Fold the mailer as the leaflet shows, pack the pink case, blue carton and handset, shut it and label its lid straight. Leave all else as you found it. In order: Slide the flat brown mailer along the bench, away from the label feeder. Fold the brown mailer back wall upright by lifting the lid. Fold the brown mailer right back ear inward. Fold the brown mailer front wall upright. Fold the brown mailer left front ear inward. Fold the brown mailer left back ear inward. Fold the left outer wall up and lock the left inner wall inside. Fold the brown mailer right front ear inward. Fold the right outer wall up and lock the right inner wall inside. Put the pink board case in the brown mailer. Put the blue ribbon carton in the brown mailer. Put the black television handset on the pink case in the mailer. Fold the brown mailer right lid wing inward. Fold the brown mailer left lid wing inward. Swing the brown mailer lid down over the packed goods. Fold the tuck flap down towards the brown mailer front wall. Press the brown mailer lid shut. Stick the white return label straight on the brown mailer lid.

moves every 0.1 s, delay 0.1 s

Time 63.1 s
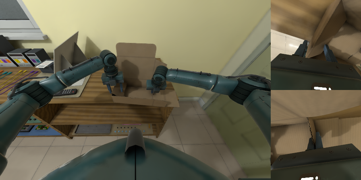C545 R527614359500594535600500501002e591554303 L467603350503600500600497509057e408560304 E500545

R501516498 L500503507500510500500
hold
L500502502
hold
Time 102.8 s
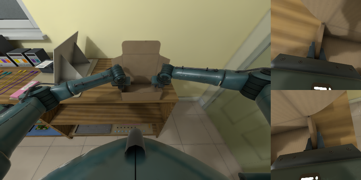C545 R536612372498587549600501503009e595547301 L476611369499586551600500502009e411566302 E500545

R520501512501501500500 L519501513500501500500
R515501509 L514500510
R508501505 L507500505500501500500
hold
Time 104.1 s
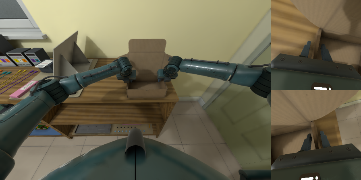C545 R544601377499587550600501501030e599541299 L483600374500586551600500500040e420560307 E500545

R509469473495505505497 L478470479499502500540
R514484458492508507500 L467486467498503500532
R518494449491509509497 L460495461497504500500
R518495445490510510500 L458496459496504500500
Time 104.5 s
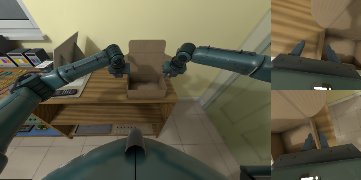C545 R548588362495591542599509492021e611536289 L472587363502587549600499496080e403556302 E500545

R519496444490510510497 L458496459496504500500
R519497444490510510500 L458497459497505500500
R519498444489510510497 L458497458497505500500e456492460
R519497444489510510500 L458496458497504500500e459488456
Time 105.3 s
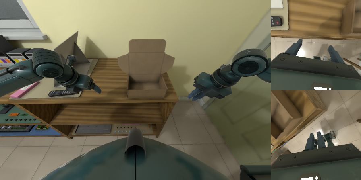C545 R564584317478595520587529460012e630538253 L438583329508591541599499484090e371549269 E500545

R507500481496504504497 L485500486
hold
R500501500499500500497
hold
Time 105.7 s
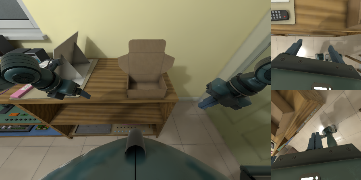C545 R567583307473595516582531453000e632539242 L431582322509591540598498481090e366546257 E500545

hold
L500500500
B501501500
B503505502
B505510504
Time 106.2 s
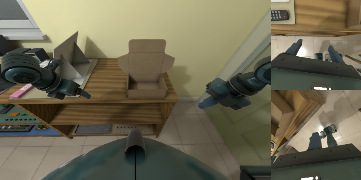C545 R567584307473595515583531453000e632539243 L430582322509591540598498481090e366546257 E500545

B508515506
B510520508
R500500501 B513524509
B515527511
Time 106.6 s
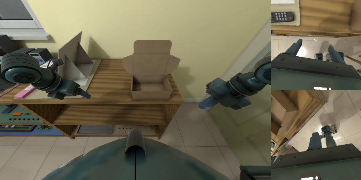C545 R567584307473595515583531453000e630539244 L430582322509591540598499481090e364546258 E500545

B516530512
B517533513
B519535514
B519536514
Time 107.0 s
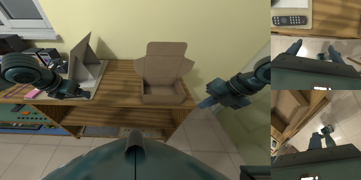C545 R567584307473595515583531453000e630539245 L430582322509591540598498481090e363546258 E500545

B519536514
B519536514
B519535514
B517533513
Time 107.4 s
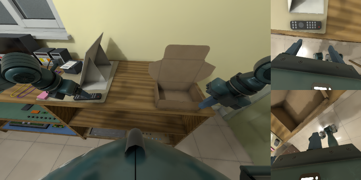C545 R567584307473595515583531453000e630539244 L430582322509591540598498481090e364546258 E500545

B516530512
B514527511
B512523509
B510518507
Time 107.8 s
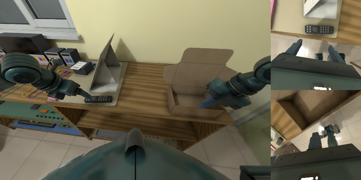C545 R567584307473595515583531453000e632539242 L431582322509591540598498481090e366546257 E500545

B508514506
B505509504
hold
hold
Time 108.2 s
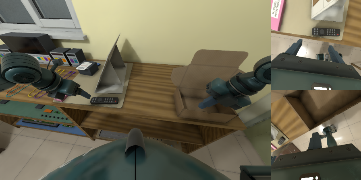C545 R568583307473595515583531453000e632539242 L431582322509591540598498481090e366546257 E500545

hold
hold
hold
hold
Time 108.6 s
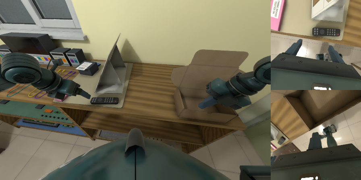C545 R567583307473595515583531453000e632539243 L431582322509591540598498481090e366546257 E500545

L489504507501500500500
L477509515502501500500
L467513520503502499500
L462515524504502499500
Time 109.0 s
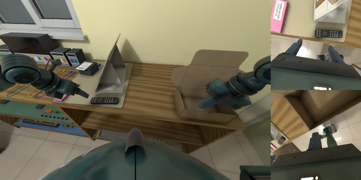C545 R567584307473595515583531453000e632539243 L426584325509591541598499481090e365545254 E500545

L459516526505502499500
L458516527505502500500
L459516527504501500500
L459516527504501499500
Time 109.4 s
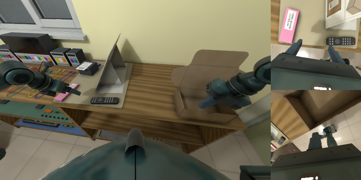C545 R567583307473595515583531453000e632539243 L406592338512587547597499477090e363544246 E500545

L459516526505502499500
L460516525505502500500
L467513522504501500500
L474510517503501500500
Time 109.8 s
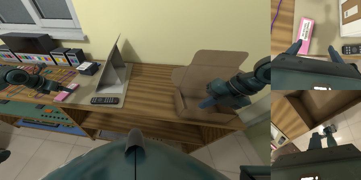C545 R567583307473595515583531453000e632539243 L390598348514584552597499475090e363545247 E500545

L486505509
hold
L500500500
hold
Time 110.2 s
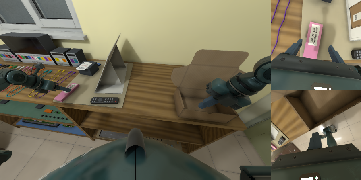C545 R567584307473595515583531453000e632539242 L382601352515583554596500474090e364547249 E500545

L500501501
L500505504
L499509508
L498513511500499500500
